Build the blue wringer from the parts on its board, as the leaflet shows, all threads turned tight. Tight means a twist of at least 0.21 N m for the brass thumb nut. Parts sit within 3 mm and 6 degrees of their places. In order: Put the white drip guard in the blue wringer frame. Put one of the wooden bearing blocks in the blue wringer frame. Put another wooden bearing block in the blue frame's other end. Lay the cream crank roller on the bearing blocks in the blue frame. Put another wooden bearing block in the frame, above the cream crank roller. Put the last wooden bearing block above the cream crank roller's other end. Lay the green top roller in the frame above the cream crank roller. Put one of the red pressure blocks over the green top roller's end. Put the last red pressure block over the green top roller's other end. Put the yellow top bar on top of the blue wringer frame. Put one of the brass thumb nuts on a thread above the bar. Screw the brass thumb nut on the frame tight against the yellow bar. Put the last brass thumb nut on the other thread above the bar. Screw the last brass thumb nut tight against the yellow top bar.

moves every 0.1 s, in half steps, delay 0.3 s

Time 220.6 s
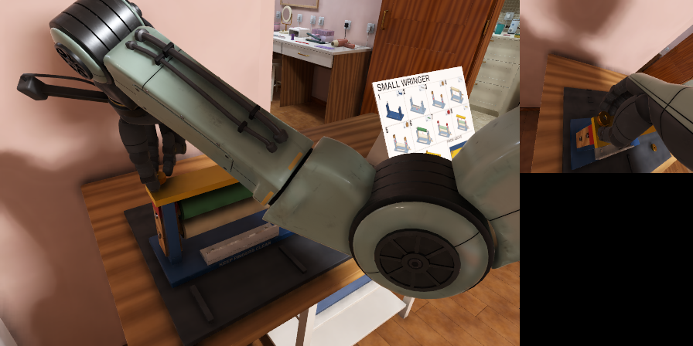C531 R455570367500600499504501600039t516527648i532585650m507585650r487549573e534543302

hold
Rt501499501i500502501m500499500
Rt501490502i498511503m499491496
Rt500477502i495525502m499471473
Rt500470500i493532499m499470454
Rt500471497i493528496m502479452
Rt501480497i493516496m503490467
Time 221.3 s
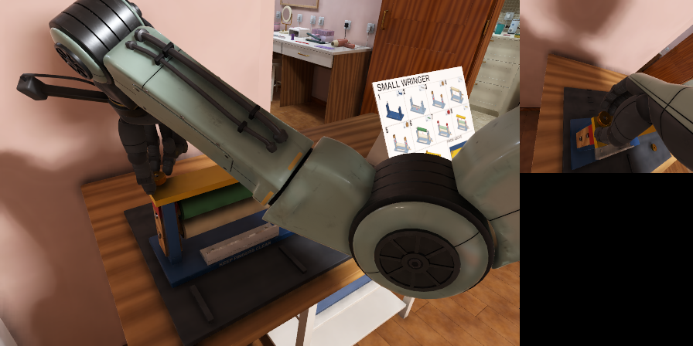C531 R455570367500600499504501600043t519525649i531589651m508584649r487548579e534543302

Rm500499485
Rt500496499m500498492
Rm500500495
hold
hold
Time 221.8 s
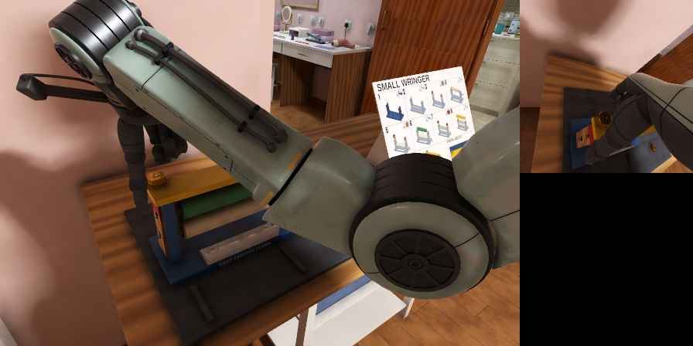C531 R455570367500600499504501600083t520487648i520625648m508553593r487548579e534543302

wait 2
R501496498t500502501i500496502
R502478497t500509502i500491502
R506458499t500512501i500489501
R525448503t500513500i500490500
R549452510t500510500i500494499
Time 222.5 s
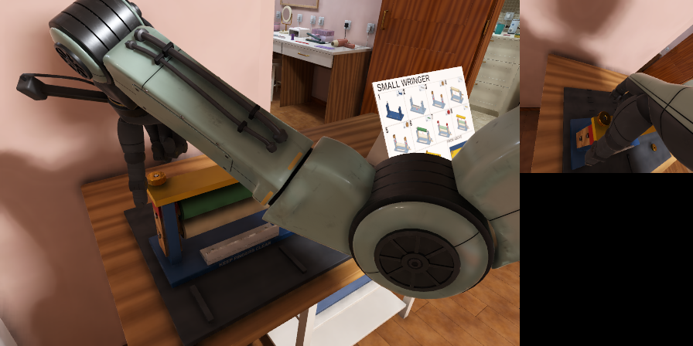C531 R455569367500600499504501600081t519488648i520624649m508553590r487548579e534543302

R576478517501498498500t500509500i500494499
R594502523t500510500i500492500
R600514525498498499500t500511500i500490500
R600514525498498499500t500511500i500489500
R599512523t500509500i500489500
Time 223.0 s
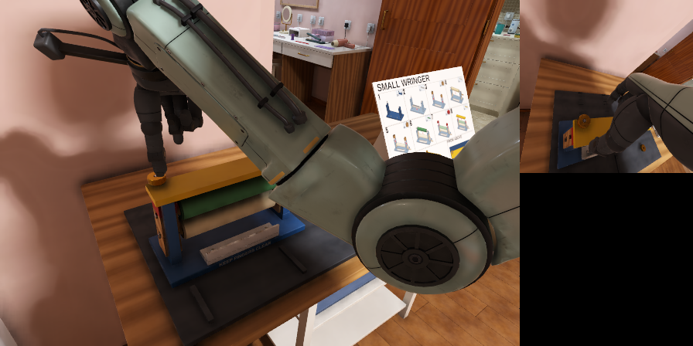C531 R467559370500600500503500600056t520506649i520608650m508553590r487548579e541548303

R599508523501498498500t500507500i500492500m500500499r500500499
R599504523t500497500i499500500m500499500r500500501
R601504523500498500500t500499500i500499500m500499500
R600506525500498500500t500503500i500495500m500500501r500500501
R599510523501498498500t501517498i502483498m500500497r500501497
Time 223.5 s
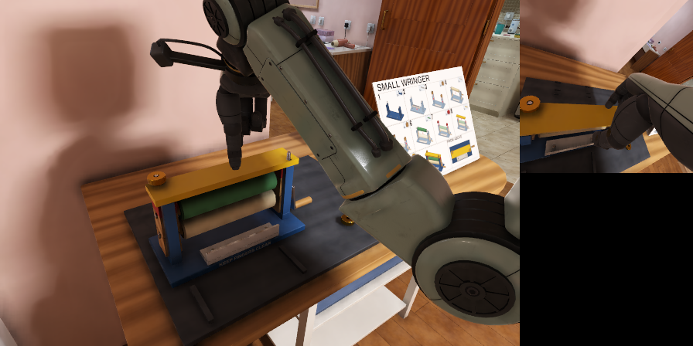C531 R492562377500600500502500600035t520519649i520594650m508553589r487548579e555556304

R597520522500498497500t500502500i500499500m500501500r500501500
R593532522498498499500r500500501
R588546521500498500500i499509501r500499502
R582558519501498498500m500500501
R574568516501498498500
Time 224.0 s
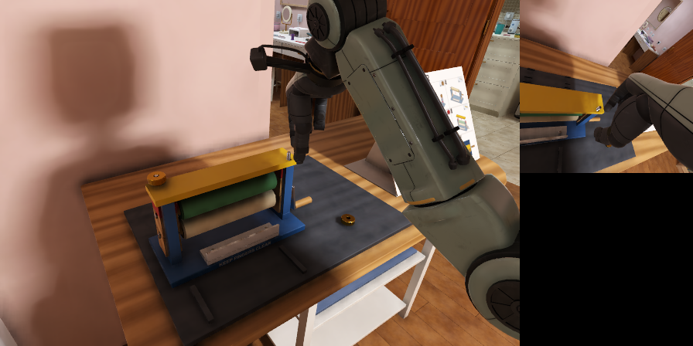C531 R519565384500600499499501600021t520527648i521583649m508552588r487549578e571562303

R567574513
R560576513502498501500
R552574510
R540568506
R527560504501498498500
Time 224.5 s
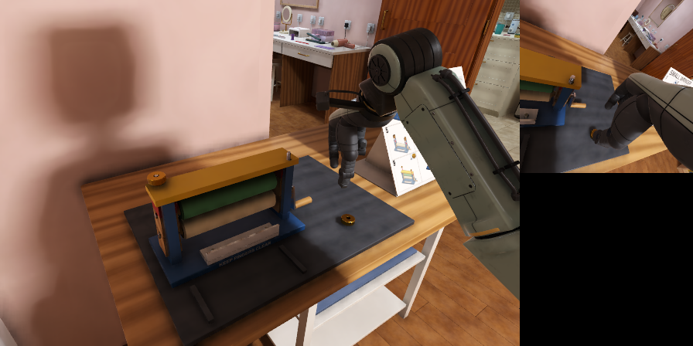C531 R541581389500600499497501600033t519520649i520592650m508553590r487548580e586567294

R515548503
R506538499
R502522497
hold
hold
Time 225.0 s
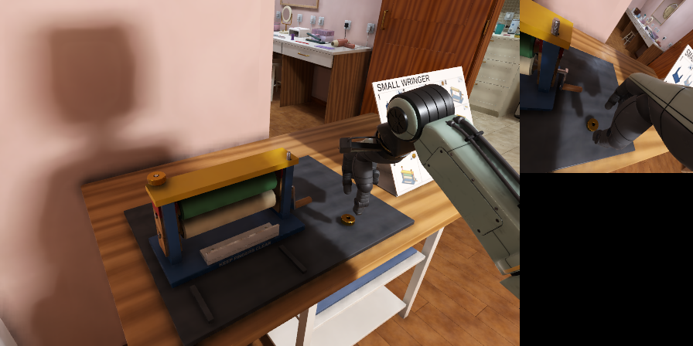C531 R550599392500600499495501600033t519520649i520592650m508553590r487548580e593569285

hold
R501514498t500505500i500496500
R500528497t500507500i500495500
R501534496i500495500
R501536496t500505500i500495500
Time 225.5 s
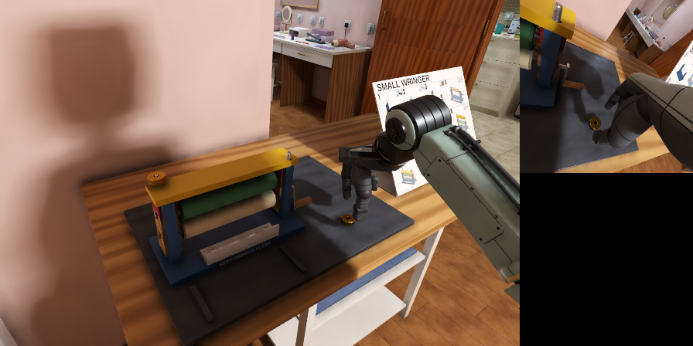C531 R550601392500600499495501600033t519520649i520592650m508553590r487548580e593569284

R501530496t500504500i500495500
R501522498t500504500i500495500
R501512498t500504500i500494500
R501506498t500505500i501494500
R501504498500500503500t500505500i501494500
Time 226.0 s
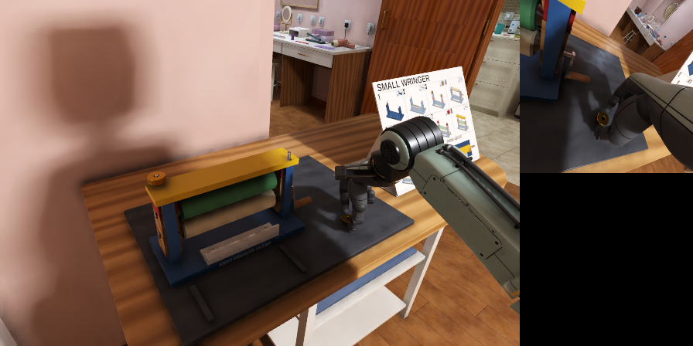C531 R550610391500600499495501600020t520529649i520584650m508553590r487548580e594570282

Rt500505500i500499500
Rt500500499i500499500
R502500497501500498500t500505499i500494499m500500499r500500499
Rt500509497i501488497m500499496r500500496
Rt501513497i502486496
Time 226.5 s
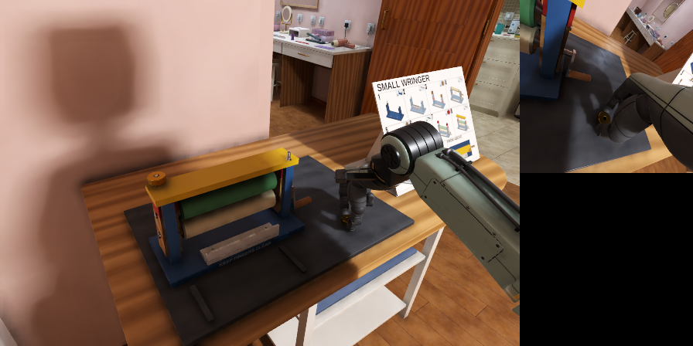C531 R550611391499600499495501600013t520534649i521580651m508553590r487548580e594570282

Rm500500496r500500496
Rt501513497m500500496r500500496
R501498498m500500496
R501486498m500500496r500500497
R501470498500498500500m500500496r500501497
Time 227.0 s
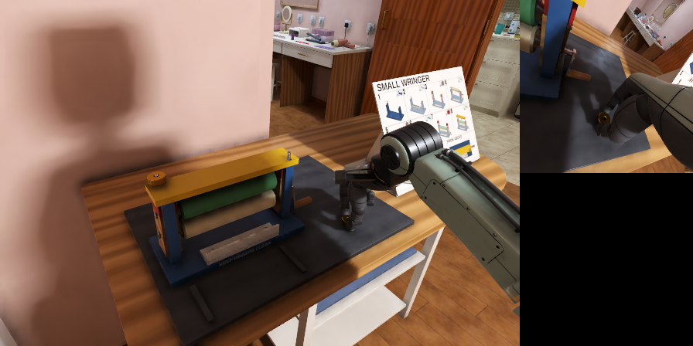C531 R550611391500600500495500600011t520534649i521577650m508552585r487548575e594570282

R501450498500490500500
R498434499500480500500m500500496r500501497
R486422500500474500500
R470418498500470500500m500501497r500501498
R451420500500468500500
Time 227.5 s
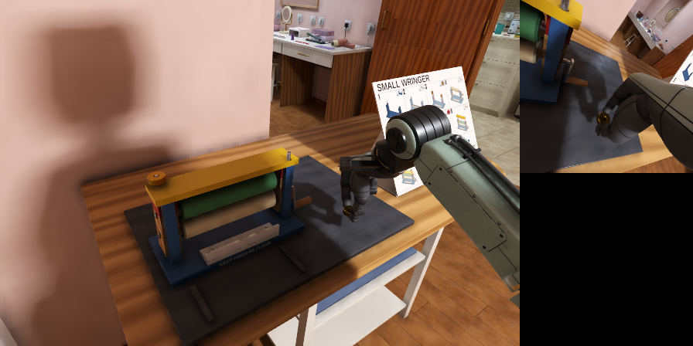C531 R550602391500600500490500599011t520534649i521577650m508552579r487549571e594569283

R438426500497468500500
R431428500497468500500m500501499r500502499
R430430499500466500500
R430430499500466500500
R431430500499468502500
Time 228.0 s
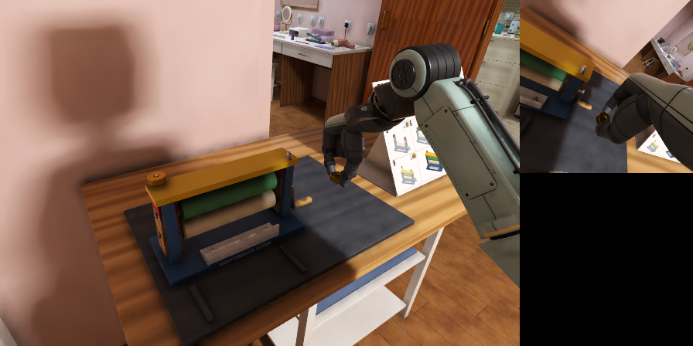C531 R538580391500600500462500592012t520534649i521577650m508553576r487550569e588568294

R434434500499470502500
R441444500499472502500
R457474499499476502500
R477506498499480502500
R492526497499486502500
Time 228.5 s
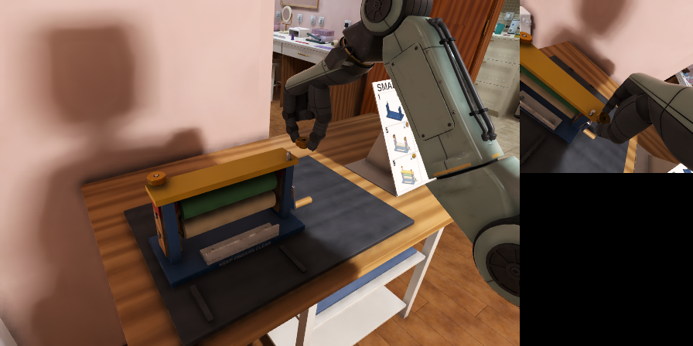C531 R519562392501600500436500577012t520534649i521577650m508554575r487552568e577561311

R501530498
R504520498
R502506497502500501500
hold
hold
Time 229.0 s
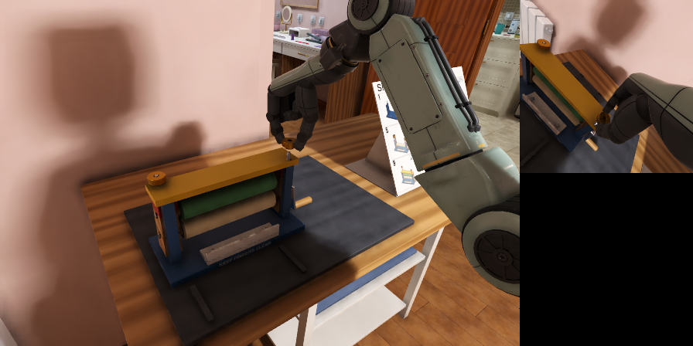C531 R514565392500600499426501567012t520534649i521577650m508554575r487552568e575559314

hold
R501502498
R501504498
R501506498
R501508498
R501510498
R502510497
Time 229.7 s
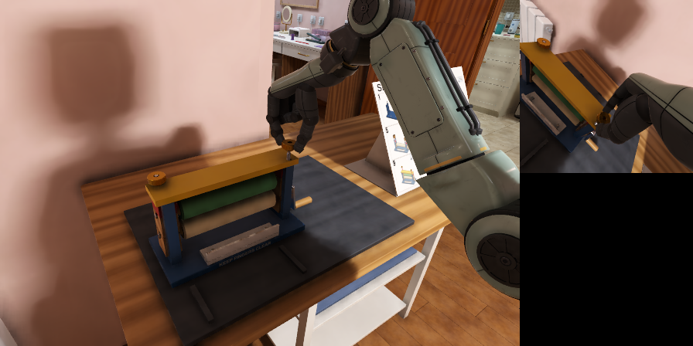C531 R514565392500600500426500567012t520534649i521577650m508554575r487552568e576560313

R502510497
R501510498t502514497
R501510498
R502508497
hold
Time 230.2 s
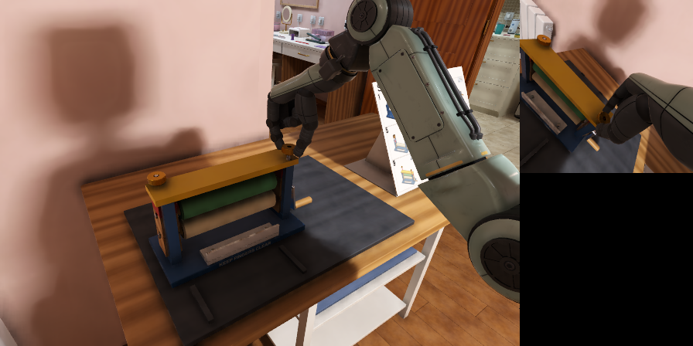C531 R514568392500600500426500567012t520534649i521577650m508554575r487552568e576561312

R501502498
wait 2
Rt501510498i501490498m500500501r500500501
Rt500500499i500501500m500500502r500499502
Rt500495500i501505500m500500503r500499503
Rt495496500i505504500m500500503r500499503
Rt488500500i511500500m500500503
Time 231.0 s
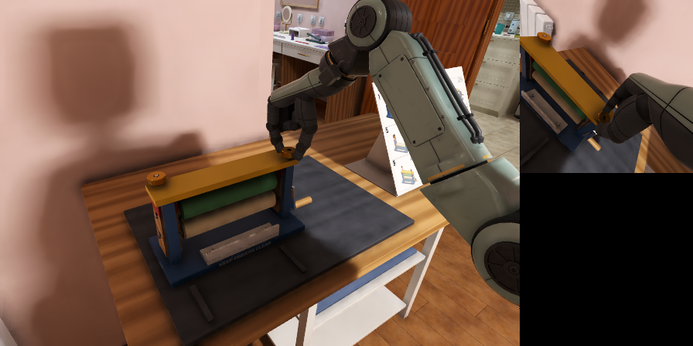C531 R514569392500600500426500567012t520534649i521577650m508554576r487552568e577561311

Rt483506500i515494500m500500503r500500502
Rt484509500i514491500r500500502
Rt493510500i508491499
Rt502511500i499490499m500500501
Rt509512499i494489497r500500501
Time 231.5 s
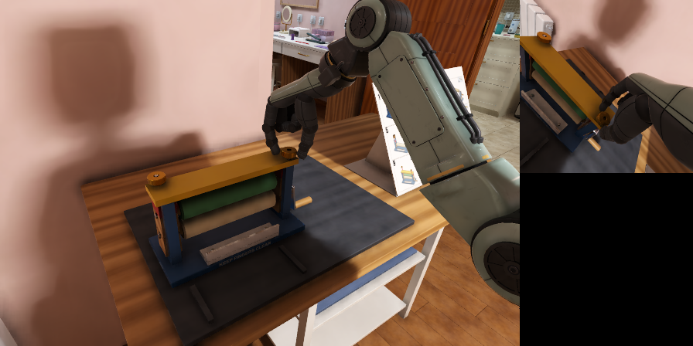C531 R514569392500600500426500567013t506534649i534578650m508554580r487551572e577561311

Rt511508500m500500502
Ri495493498r500500501
Rt511506499i494493497
Rt512507498i493494497
Rt513507498i492494497r500500501
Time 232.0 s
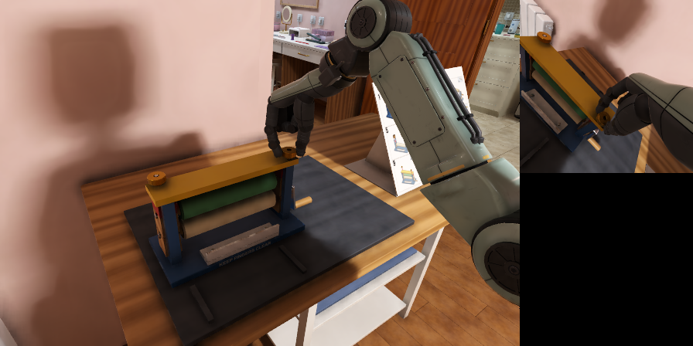C531 R514569392500600500426500567001t503541649i537569650m508554582r487551574e577561311

Rt514508498i492493497
Rt514509497i493492497
Rt513511497i494491497
Rt511512497i495490497
Rt506500500i496501500
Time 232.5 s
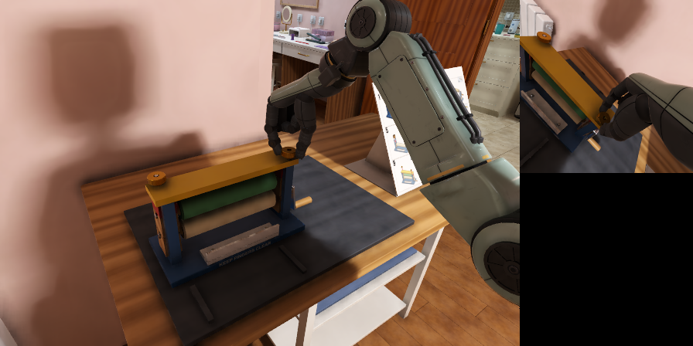C531 R514569392500600500426500567010t513535650i527576650m508554583r487551575e577561311

Rt504498499i498503500
Rt502496499i499505500
Rt499497499i501504499
Rt491499500i508501500
Rt483504500i515496500
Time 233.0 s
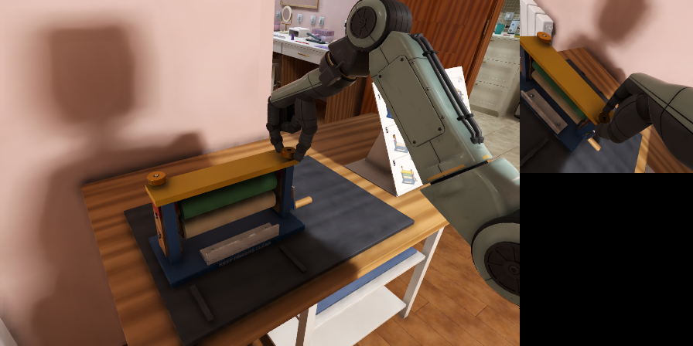C531 R514569392500600500426500567016t522532649i520579650m508554583r487551575e577561311

Rt481509500i517492500
Rt487510500i511491500
Rt498511500i503490499
Rt507512500i496489498
Rt510512499i493488497
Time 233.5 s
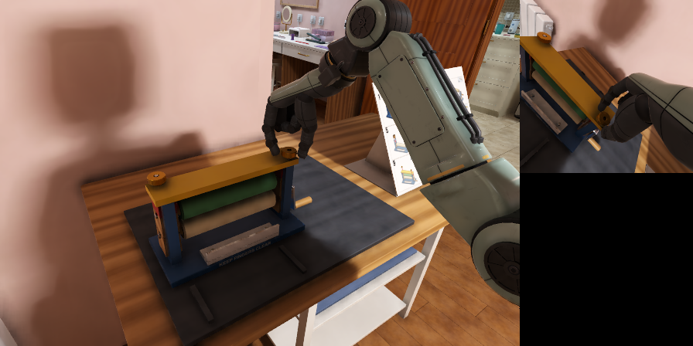C531 R514569392500600500426500567008t502537649i538575650m508554583r487551575e577561311

Rt511507500i495493498
Rt511507499i495493497
Rt512506499i494494497
Rt513507498i493494497
Rt513508498i492494497
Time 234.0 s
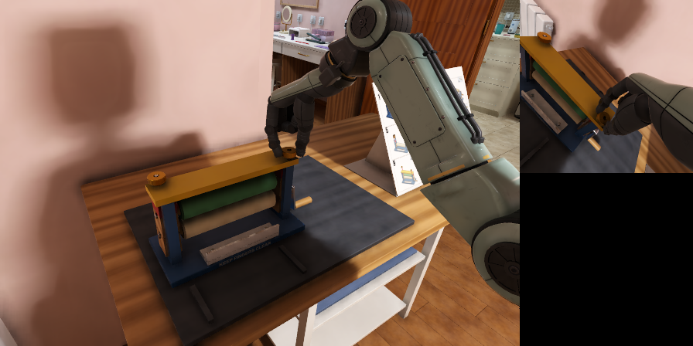C531 R514569392500600500426500567002t504541649i536570650m508554583r487551575e577561311

Rt513509497i492493497
Rt513510497i492492497
Rt512511497i494490497
Rt510512497
Rt505500499i498502500
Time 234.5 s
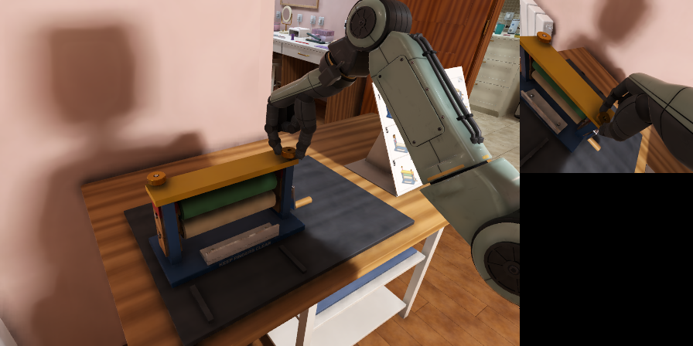C531 R514569392500600500426500567010t513535649i527576650m508554583r487551575e577561311

Rt503497499i499505500
Rt501496499
Rt494498500i505503500
Rt486502500i512498500
Rt481507500i517493499
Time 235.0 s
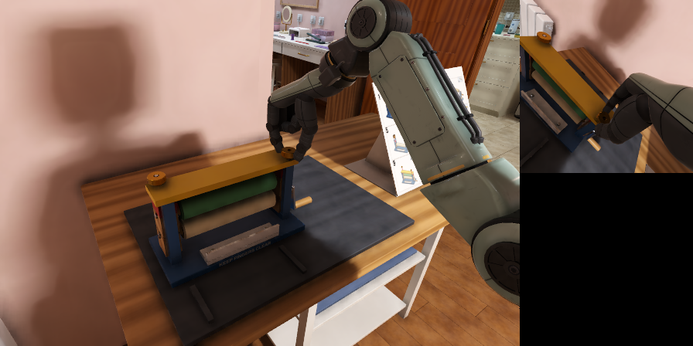C531 R514569392500600500426500567017t522531649i520580650m508554583r487551575e577561311

Rt484509500i515491500
Rt493510500i506491499
Rt503511499i498490498
Rt509513499i493488497
Rt511508500i494492498
